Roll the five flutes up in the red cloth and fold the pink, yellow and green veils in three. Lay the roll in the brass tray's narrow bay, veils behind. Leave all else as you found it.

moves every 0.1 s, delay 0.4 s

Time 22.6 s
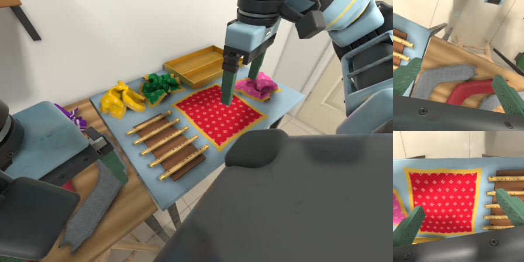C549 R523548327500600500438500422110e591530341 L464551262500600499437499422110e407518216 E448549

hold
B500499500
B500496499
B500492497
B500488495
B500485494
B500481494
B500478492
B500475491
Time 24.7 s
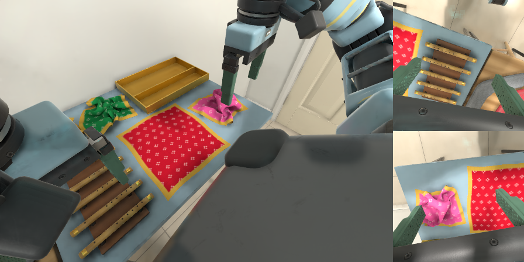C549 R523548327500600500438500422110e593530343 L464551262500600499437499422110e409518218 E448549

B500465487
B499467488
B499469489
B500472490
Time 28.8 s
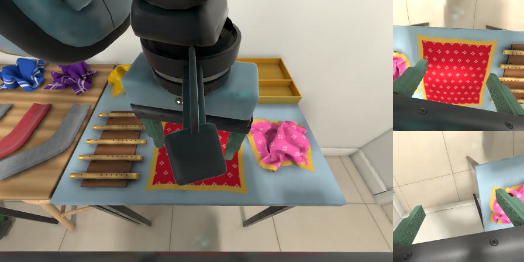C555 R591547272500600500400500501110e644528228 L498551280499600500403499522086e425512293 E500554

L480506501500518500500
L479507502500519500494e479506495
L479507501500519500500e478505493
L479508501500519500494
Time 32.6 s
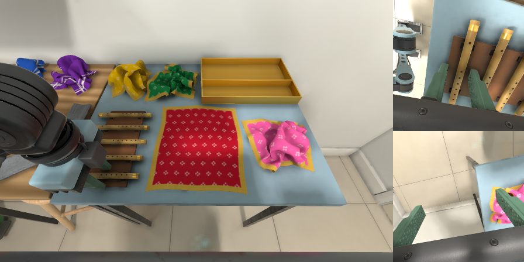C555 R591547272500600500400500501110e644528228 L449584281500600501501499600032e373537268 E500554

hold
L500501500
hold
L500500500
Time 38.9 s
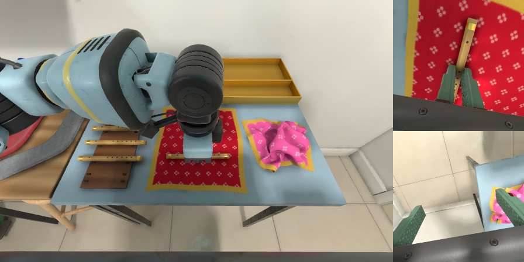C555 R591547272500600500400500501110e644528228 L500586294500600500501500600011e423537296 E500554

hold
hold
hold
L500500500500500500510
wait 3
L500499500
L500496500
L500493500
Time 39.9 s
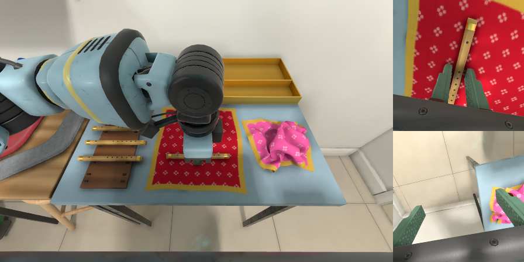C555 R591547272500600500400500501110e644528228 L500586294500600500501500600021e423537296 E500554

L499489500500500500496
L498486500
L493485500
L485486499500500500507
L472486499
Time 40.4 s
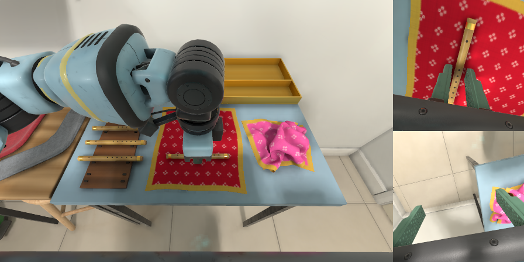C555 R591547272500600500400500501110e644528228 L500584294500600500501500600021e423537296 E500554

L459487498500501500506
L452489498
L451493498e452495481
L450498498
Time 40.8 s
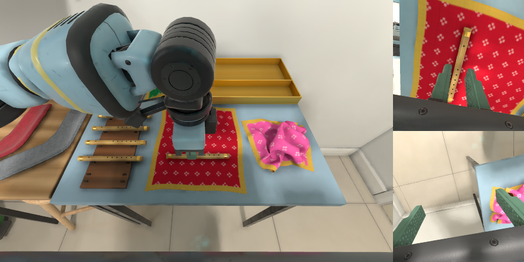C555 R591547272500600500400500501110e644528228 L496578294500600500501500600024e420534295 E500554

L450503498
L451508497
L453510498500500501503
L463511498
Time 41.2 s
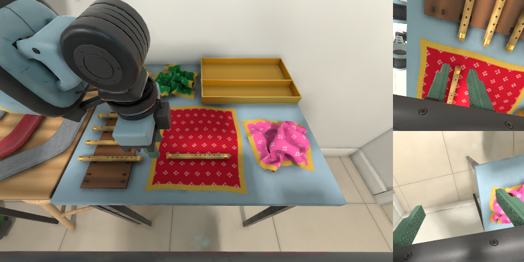C555 R591547272500600500400500501110e644528228 L475574293501600500502499600028e401532289 E500554

L476511499
L488511500
L495511500
L498510500
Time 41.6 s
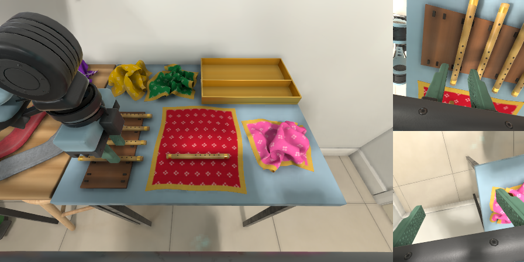C555 R591547272500600500400500500110e644528228 L454577292500600500502500600031e382535277 E500554

L499510500500499500497
L499508501500499500497
L500505501
L500502500
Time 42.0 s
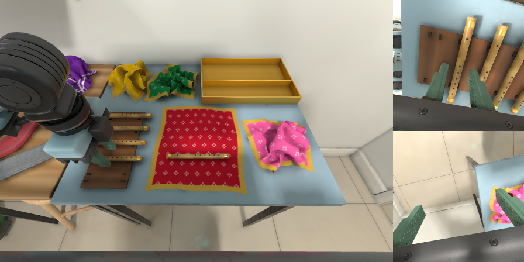C555 R591547272500600500400500501110e644528228 L450582292500600500502500600031e376537271 E500554

hold
hold
L500500500500500500494
hold
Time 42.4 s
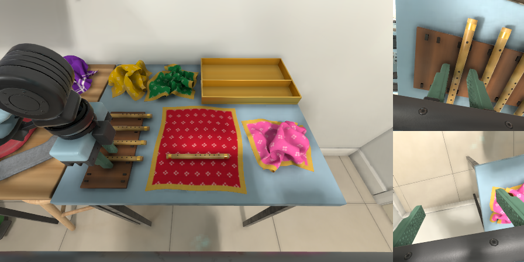C555 R591547272500600500400500501110e644528228 L449585292500600500501500600028e376539271 E500554

L500500500500500500492
hold
L500500500500500500494
hold
hold
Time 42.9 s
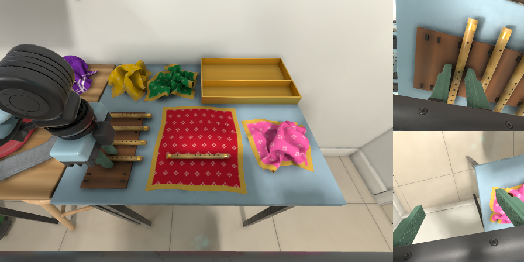C555 R591547272500600500400500501110e644528228 L449585292500600500501500600016e376539271 E500554

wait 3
L501494500
L501488500e501491502
L501485500
L503485500
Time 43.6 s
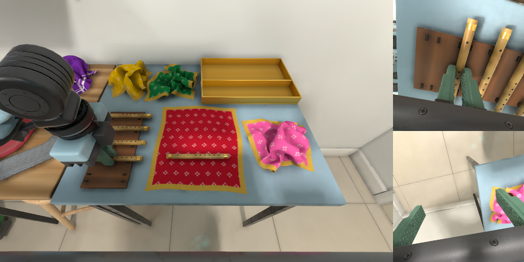C555 R591547272500600500400500501110e644528228 L449585292500600500501500600011e376539271 E500554

L509487501
L516489502
L529491505
L539492507
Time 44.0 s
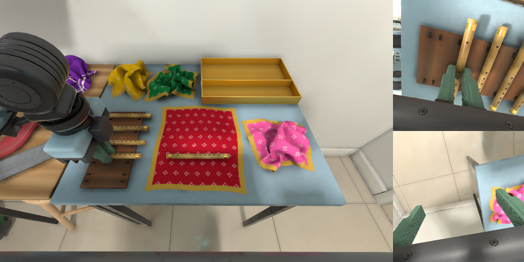C555 R591547272500600500400500501110e644528228 L450581292500600500501500600011e376536271 E500554

L545493508
L546495508e541493526
L546499508
L545502508
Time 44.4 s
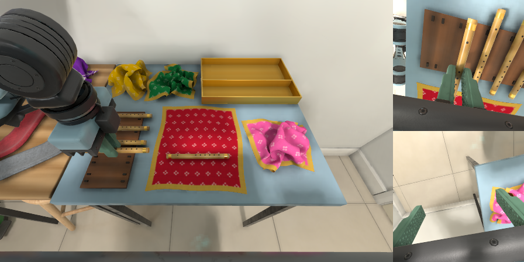C555 R591547272500600500400500501110e644528228 L457576293500600500501500600011e383534277 E500554

L545505508
L544507508
L539509506
L531510505500500499500
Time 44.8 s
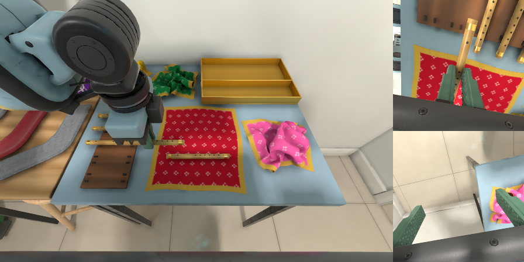C555 R591547273500600500400500501110e644528228 L479574297500600500501500600011e406532291 E500554

L518511503e515503503
L507513502
L502514501
L502513500
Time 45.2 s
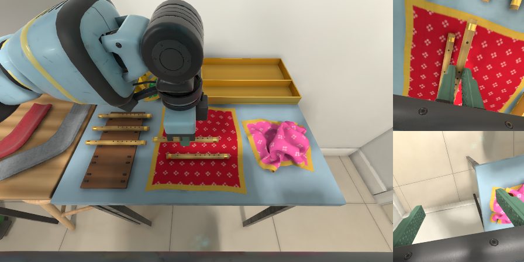C555 R591547272500600500400500501110e644528228 L495577300499600500501500600011e419533295 E500554

L501510500
L500507500
L500505500
L500503500
